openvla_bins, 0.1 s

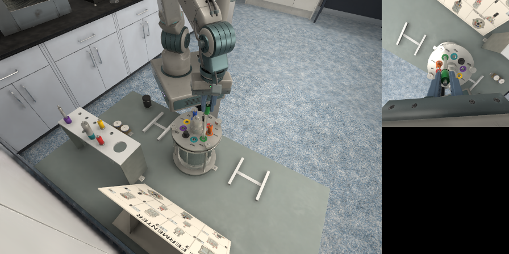R 54 -64 633, -3 64 77, -99 6 -9, 17. Base. Camera 840, 3 -64 -77

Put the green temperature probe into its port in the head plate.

128 129 130 128 128 128 0 128 128 128
